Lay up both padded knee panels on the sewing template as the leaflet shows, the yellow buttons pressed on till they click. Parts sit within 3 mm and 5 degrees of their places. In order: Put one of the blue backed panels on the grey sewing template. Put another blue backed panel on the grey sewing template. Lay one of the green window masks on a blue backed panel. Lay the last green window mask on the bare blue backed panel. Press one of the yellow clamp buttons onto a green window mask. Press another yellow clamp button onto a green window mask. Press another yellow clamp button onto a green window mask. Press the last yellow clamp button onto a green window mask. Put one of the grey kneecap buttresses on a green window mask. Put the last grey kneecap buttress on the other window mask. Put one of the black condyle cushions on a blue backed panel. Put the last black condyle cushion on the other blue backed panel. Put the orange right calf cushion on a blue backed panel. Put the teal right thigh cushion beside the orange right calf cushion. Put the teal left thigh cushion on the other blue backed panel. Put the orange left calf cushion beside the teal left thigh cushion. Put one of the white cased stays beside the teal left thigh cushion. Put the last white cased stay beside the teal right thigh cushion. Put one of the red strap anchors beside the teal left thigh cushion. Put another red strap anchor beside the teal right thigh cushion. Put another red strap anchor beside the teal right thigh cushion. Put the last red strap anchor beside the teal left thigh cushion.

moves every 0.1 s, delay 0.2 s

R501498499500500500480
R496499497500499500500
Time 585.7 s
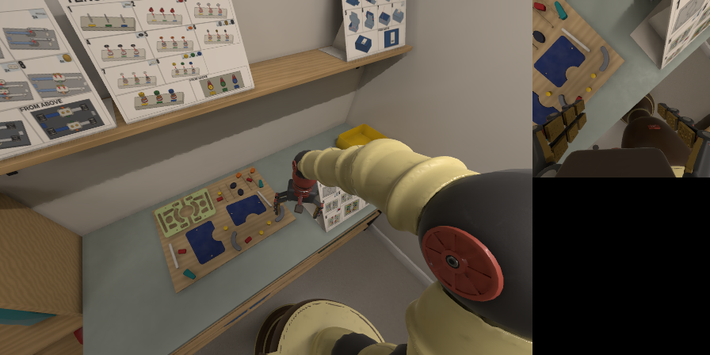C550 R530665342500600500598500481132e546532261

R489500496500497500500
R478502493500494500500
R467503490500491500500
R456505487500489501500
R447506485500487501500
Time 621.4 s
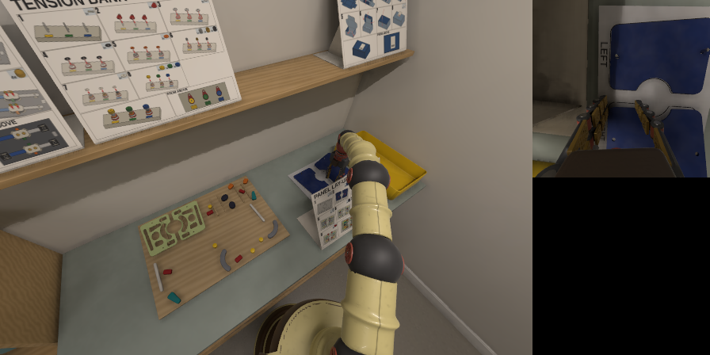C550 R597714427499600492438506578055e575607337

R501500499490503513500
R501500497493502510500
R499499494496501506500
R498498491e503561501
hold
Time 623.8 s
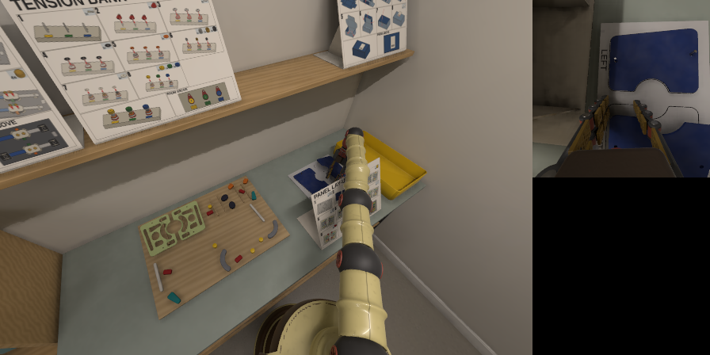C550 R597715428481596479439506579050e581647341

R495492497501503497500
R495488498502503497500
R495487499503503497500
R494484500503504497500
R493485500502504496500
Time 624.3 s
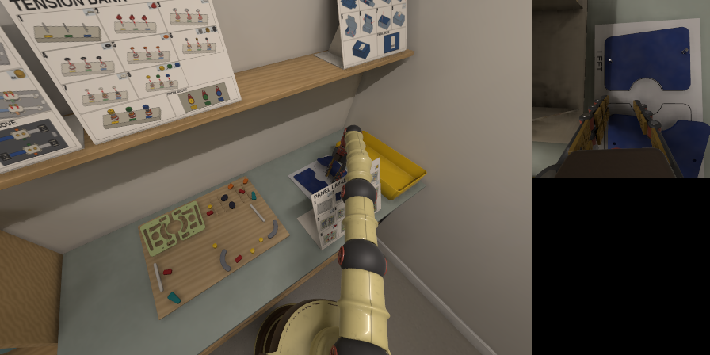C550 R596712430484597481443506582050e580635342

R492485501503504496500
R491484500503504496500
R492482499503505496500e492485498
R492482497503505496500
R491483496504504496500
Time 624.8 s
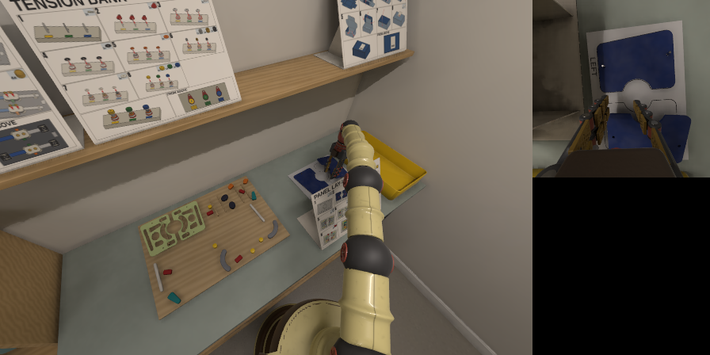C550 R592705432489599487449506586050e576617340

R490483494504504496500
R491483492503504496500
R492484492503504497500
R491486492503503498500
R492488491503503498500
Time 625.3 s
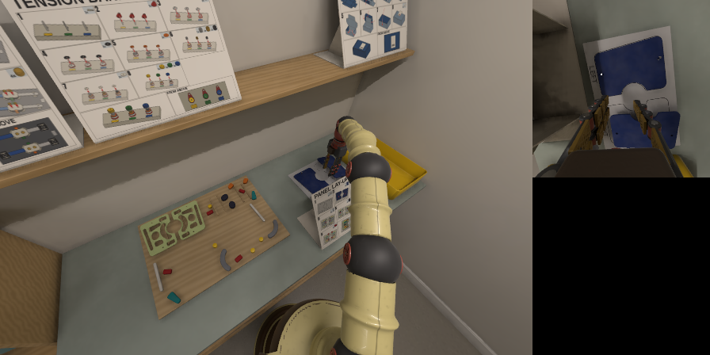C550 R587695430496600494458504590050e570596335

R493489490503503498500
R494489490502503498500
R495491491502502498500
R496493493
R497494494501501500500
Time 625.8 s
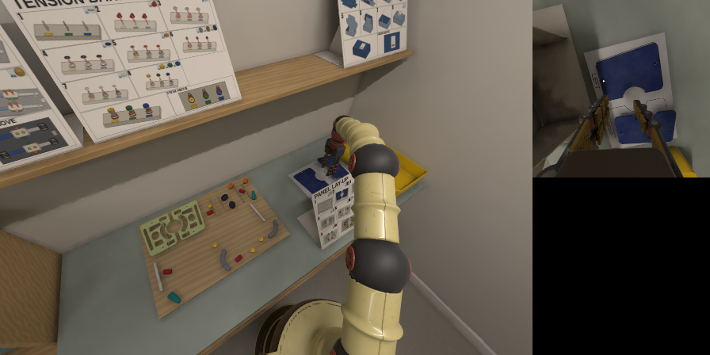C550 R583691426499600499462501593050e567586330

Re498510499
R500497497
R500498498500500500500
hold
hold
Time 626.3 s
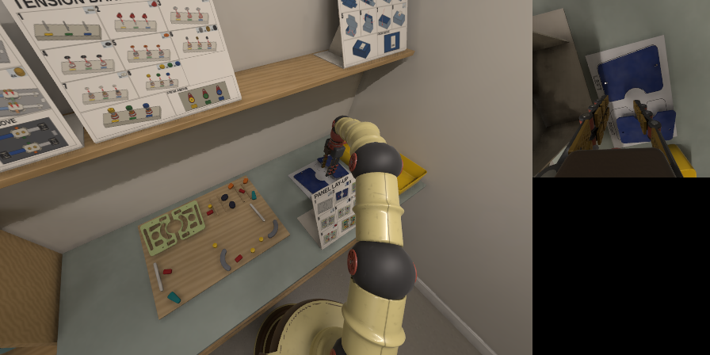C550 R582690425500600500463500593050e566583328

hold
hold
hold
R501498497
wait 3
B501499500
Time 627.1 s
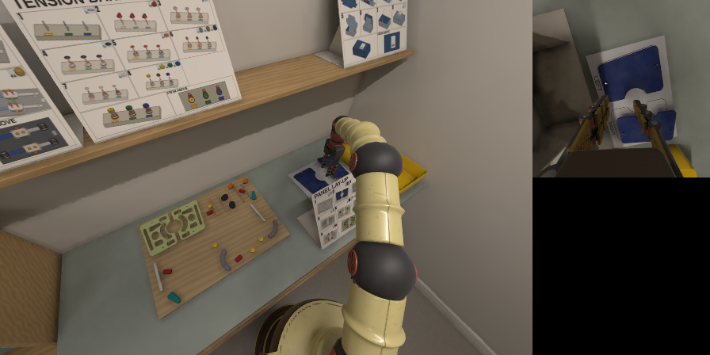C550 R582690424500600500463500593050e566582327

B505495500
B511488500
B518481500
B523475500
B528470500
B530467500
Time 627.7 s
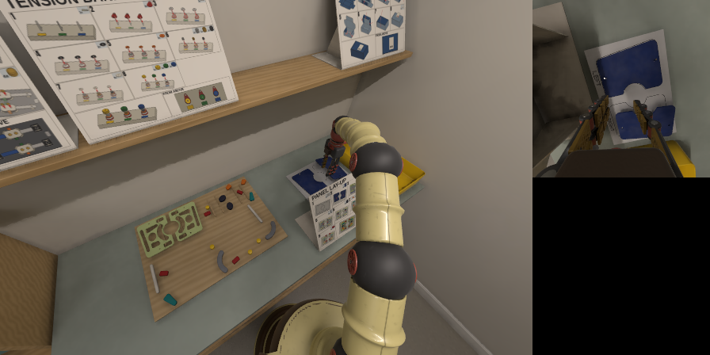C550 R583689425500600500463500593050e568583329

B532466499
B531467499
B529469500
B525473500
B520478500
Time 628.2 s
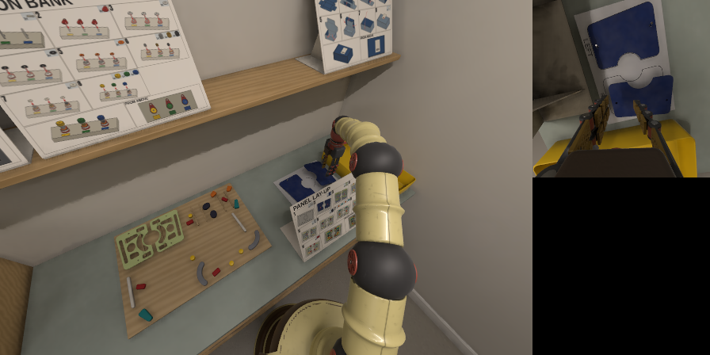C550 R582690424500600500463500593050e567582328

B514485500
B508492500
hold
hold
hold
